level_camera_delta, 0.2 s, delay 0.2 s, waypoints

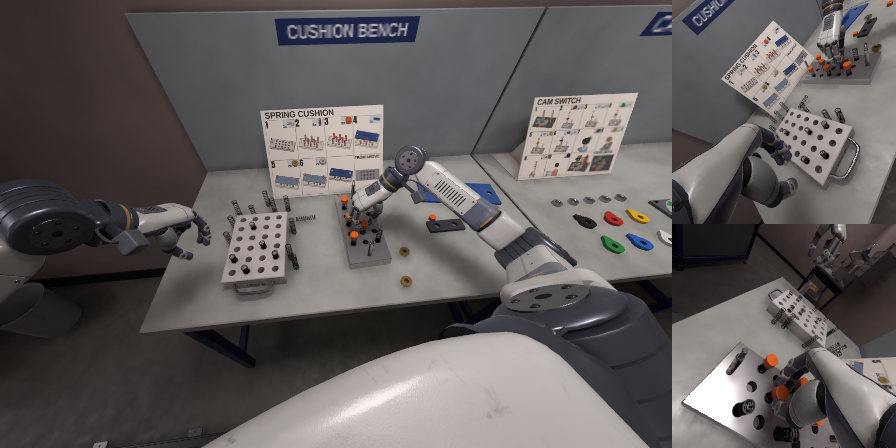R 87 509 440, 1 100 0, -99 0 -17, 15, tips 14 32 124, 23 61 125, 6 62 125, -10 43 56, -22 42 51. L -300 394 273, 0 100 0, -37 0 -93, 25, tips 15 -27 124, 24 -67 125, 6 -67 126, -10 -40 66, -21 -39 59. Base. Camera 586, 0 76 65, 100 0 0

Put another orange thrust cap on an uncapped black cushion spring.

R500500500499500499504t500498500i500503500m500503500r500499500l501500500 L500500500500500500501t500500500i500500500m500500499r500500500l500500499 B500500500
